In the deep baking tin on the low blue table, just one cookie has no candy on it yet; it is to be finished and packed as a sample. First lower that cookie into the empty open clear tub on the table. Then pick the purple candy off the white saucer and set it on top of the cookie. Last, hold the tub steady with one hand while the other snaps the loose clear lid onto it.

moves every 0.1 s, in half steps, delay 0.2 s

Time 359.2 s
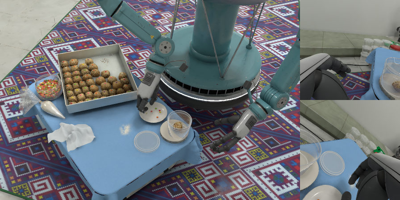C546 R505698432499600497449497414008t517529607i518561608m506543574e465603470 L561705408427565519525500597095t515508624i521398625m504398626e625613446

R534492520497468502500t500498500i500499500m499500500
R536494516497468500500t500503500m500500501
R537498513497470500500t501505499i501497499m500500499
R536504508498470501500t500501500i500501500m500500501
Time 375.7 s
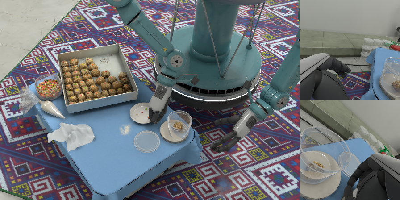C546 R513708425500600500448500415000t518538606i519554608m506543569e479608468 L561705408427565519525500597095t515508624i521398625m504398626e625613446

R500502483499474498500
R501502487500480497500
R500500490499486498500
R500500493500490500500
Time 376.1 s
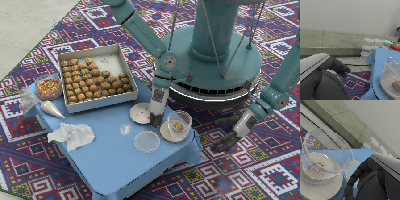C546 R513708421501600499467500406000t518538606i519554608m506543569e475607466 L560705408427565519525500597095t515508624i521398625m504398626e625613446

hold
hold
hold
R503502500
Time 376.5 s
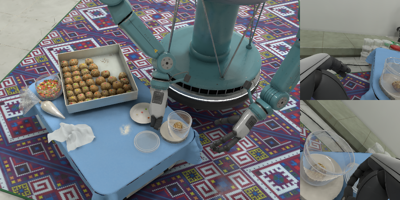C546 R512708420502600500472500404000t518538606i519554608m506543569e475606466 L560705408427565519525500597095t515508624i521398625m504398626e625613446

R504504499
R506506498
R504508499
R504508499
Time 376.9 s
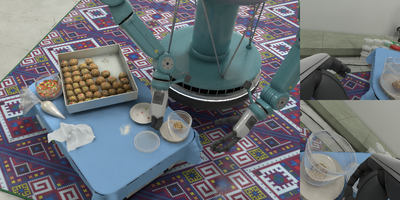C546 R513709420502600500472500404000t518538606i519554608m506543569e476606466 L560705408427565519525500597095t515508624i521398625m504398626e625613446

R503508498
R502508499
R500508500
R500508500
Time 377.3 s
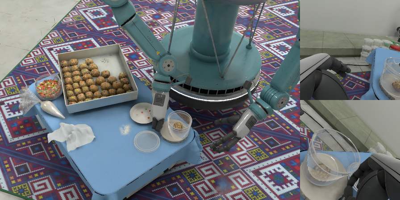C546 R514711420502600500472500404000t518538606i519554608m506543569e478607466 L560705408427565519525500597095t515508624i521398625m504398626e625613446

R502506499
hold
hold
hold
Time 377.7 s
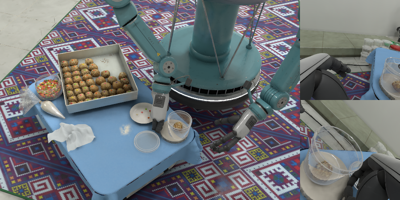C546 R514712420502600500472500404000t518538606i519554608m506543569e480608466 L561705408427565519525500597095t515508624i521398625m504398626e625613446

hold
R498502501
hold
hold
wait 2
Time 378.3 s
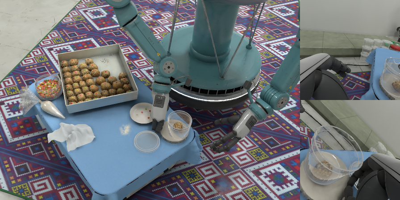C546 R514712420502600500472500404000t518538606i519554608m506543569e480608466 L561705408427565519525500597095t515508624i521398625m504398626e625613446

Rt500499500i500499500
Ri500501500
Rt500498500i500502500
Rt500497500i500503500
Rt500497500i499504500
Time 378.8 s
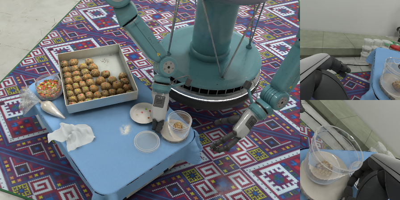C546 R514712420502600500472500404000t518537606i519554607m506543569e480608466 L560705408427565519525500597095t515508624i521398625m504398626e625613446

Rt500499500i499504500
hold
Ri499502501
hold
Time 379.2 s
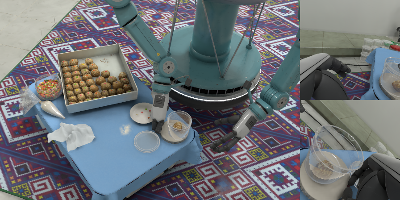C546 R514712420502600500472500404001t518535606i518559607m506543569e480608466 L560705408427565519525500597095t515508624i521398625m504398626e625613446

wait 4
R500500500
R499498498
hold
R500496497m500500501
R500494497t500499500m500500502
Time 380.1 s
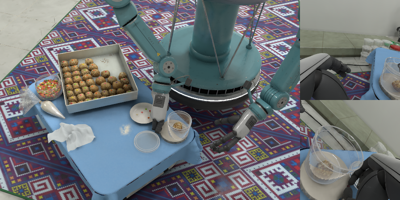C546 R514712420502600500472500404001t518535606i518559608m506543569e479608466 L560705408427565519525500597095t515508624i521398625m504398626e625613446

R499492498e491494491
R497488500m500500502
R496484501m500500502
R491480504m500500502
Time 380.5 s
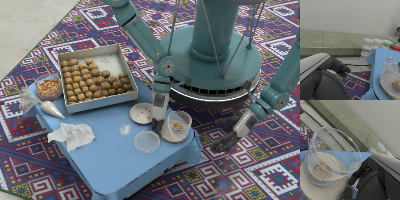C546 R513711419501600499472500404002t518535606i518560608m506543571e478607465 L560705408427565519525500597095t515508624i521398625m504398626e625613446

R484476505m500500502
R479476505
R475478506
R476482505m500501501
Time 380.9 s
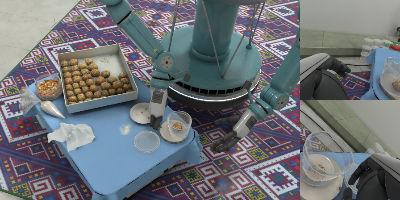C546 R511706420502600500472500404002t518534606i518560608m507543573e471605466 L560705408427565519525500597095t515508624i521398625m504398626e625613446

R479484505
hold
hold
R500500500
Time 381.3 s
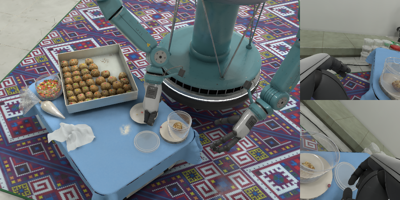C546 R506702421502600500472500404002t518534606i518560608m507544574e466602467 L561705408427565519525500597095t515508624i521398625m504398626e625613446

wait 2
Rt500497505i499505506
Rt500485514i497519515
Rt499468518i496535516
Rt500462513i498536510
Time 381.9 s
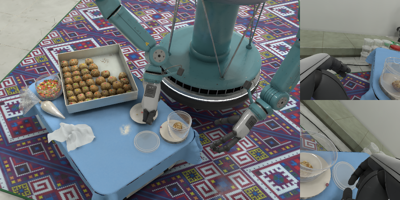C546 R506702421502600500472500404005t518533609i517562612m507544574e466602467 L560705408427565519525500597095t515508624i521398625m504398626e625613446

Rt498468505i500528501
Rt498481499
hold
hold
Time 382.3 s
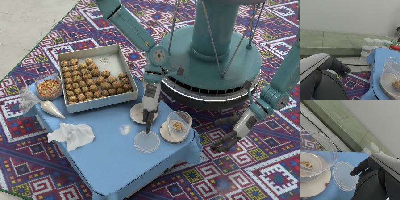C546 R506702421502600500472500404065t517494624i515603625m507544574e466602467 L560705408427565519525500597095t515508624i521398625m504398626e625613446

hold
Rt499508501i500496501
R499500498502502499500t499514501i500490501
R497500500502506499500t500516501i500487501
R496500498503508498500t500513500
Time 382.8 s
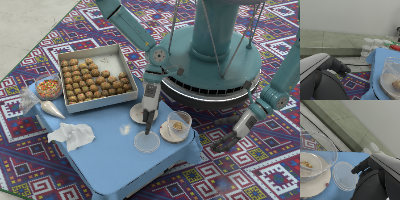C546 R506702421502600500472500404066t515492624i515601625m507544574e466602467 L560705408427565519525500597095t515508624i521398625m504398626e625613446

R497500500505512496500t500513500i500491499
R496500498505514496500t500514500i500489500
R496500501505516496500t500514500i500488500e501498494
R496500501506518495500t500511500i500488500
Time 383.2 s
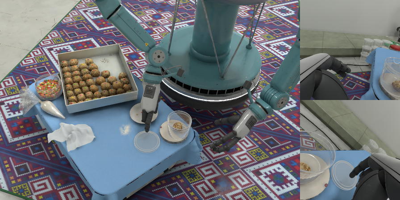C546 R506702421504600502465503406042t515509624i515588625m507544574e466603467 L560705408427565519525500597095t515508624i521398625m504398626e625613446

R494498499508520494500t500509500i500488500
R493498498508522494500t500508500i500488500
R492498499508524494500t500508500i500488500
R493500500510526493500t500509500i500488500
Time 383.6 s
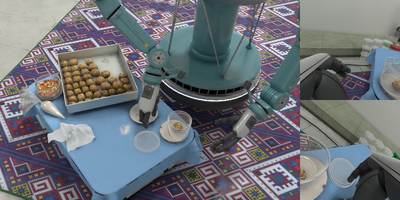C546 R505702421508599506453509412021t515522624i515573626m507544574e466602466 L560705408427565519525500597095t515508624i521398625m504398626e625613446

R493498500510528493500t500509500i500494500
R492498499510530493500t500503500i501495500
R494498499510530493500t500504500e501498492
R494498499511530492500t500503498i501493498m500500499
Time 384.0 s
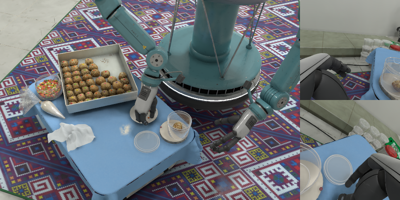C546 R503702421515598511438518424005t515532624i515561626m507544574e466602466 L561705408427565519525500597095t515508624i521398625m504398626e625613446

R494498499512530493500t500501500i500499500m499500500
R494498499511532492500t500501500
R497498500511532492500
R497498500509532491500
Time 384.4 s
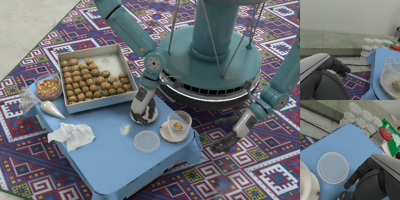C546 R503701421523596515424527442001t515535624i516557625m506544574e466602465 L560705408427565519525500597095t515508624i521398625m504398626e625613446

R498496501506532491500
R500496503503532490500
R501498502501532492500
R504500502501532492500e501500502
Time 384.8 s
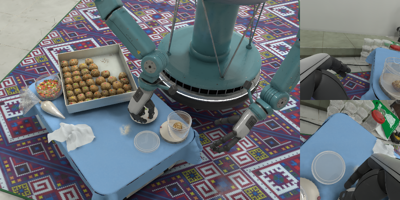C546 R502700421533593513414535463001t515535624i516558626m506544574e467603466 L561705408427565519525500597095t515508624i521398625m504398626e625613446

R506500501501530492500
R507500502503530490500
R510502503503528490500
R510504500501528492500
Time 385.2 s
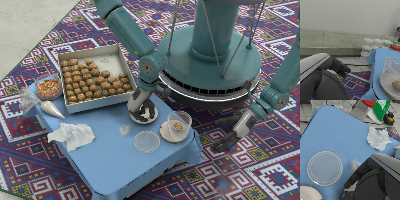C546 R503700421541591505410541484001t515535624i516559626m506544574e467603467 L561705408427565519525500597095t515508624i521398625m504398626e625613446

R510504500500528493500
R511506502500526493500
R512508499502524493500
R512510499502522493500
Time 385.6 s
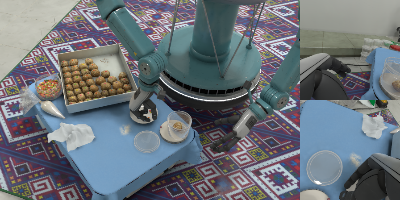C546 R506701421547588497412547503001t515535624i516559626m506544574e469605469 L560705408427565519525500597095t515508624i521398625m504398626e625613446

R513510501500516497500
R513510501500512500500
R512510499500510500500
R510508497500508500500
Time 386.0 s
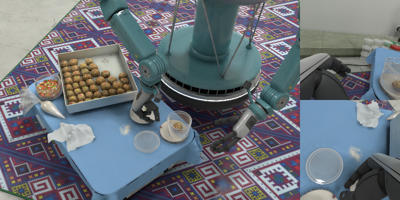C546 R509703421549587491415550515001t515535624i516559626m506544574e473606469 L560705408427565519525500597095t515508624i521398625m504398626e625613446

R509506499500506500500
R507506500500506500500
R504504499
R503502500
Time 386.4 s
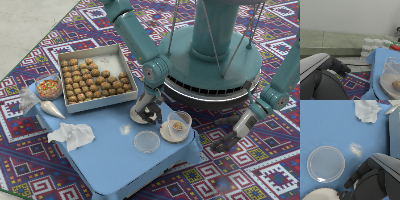C546 R511704421549586488416550520001t515535624i516559626m506544574e475607469 L560705408427565519525500597095t515508624i521398625m504398626e625613446

R502502499
hold
R500500500
hold
